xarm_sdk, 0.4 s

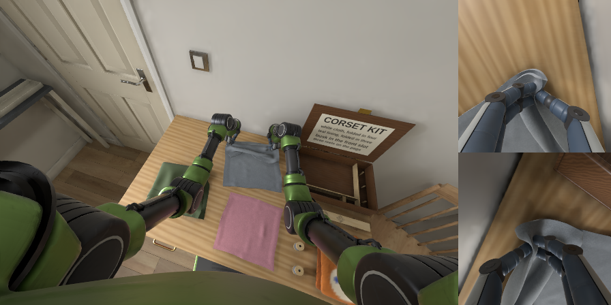R 671 -144 850, 6 -1 -100, -89 -45 -5, 0, tips 0 -11 145, 12 5 145, -12 6 147. L 676 73 853, 6 1 -100, 81 -59 4, 0, tips 0 10 144, 12 -6 145, -12 -6 144. Base. Head 8 58. Camera 103 9 1649, 52 7 -85, 14 -99 0
right.set_servo_cartesian([671.5, -144.2, 850.0, -177.4, -1.9, -63.0])
right.set_gripper_position(0)
right.move_thumb(0.0, -10.7, 144.8)
right.move_index(11.5, 4.9, 145.5)
right.move_middle(-11.5, 5.8, 146.6)
left.set_servo_cartesian([676.4, 73.1, 853.0, 177.9, -2.6, 54.0])
left.set_gripper_position(0)
left.move_thumb(0.0, 9.9, 144.5)
left.move_index(11.5, -5.8, 145.1)
left.move_middle(-11.5, -5.7, 144.4)
base.move(0.0, 0.0, 0.0)
head.move(8.1, 57.9)

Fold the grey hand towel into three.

right.set_servo_cartesian([649.6, -144.4, 882.0, -172.2, -3.7, -62.0])
right.move_thumb(0.0, 14.0, 131.0)
right.move_index(11.5, -12.3, 136.8)
right.move_middle(-11.5, -14.4, 136.1)
left.set_servo_cartesian([652.0, 71.6, 887.8, 173.3, -5.5, 53.2])
left.move_thumb(0.0, -14.1, 130.5)
left.move_index(11.5, 11.4, 136.6)
left.move_middle(-11.5, 9.2, 137.4)
base.move(0.1, 0.1, 0.0)
head.move(7.9, 57.9)
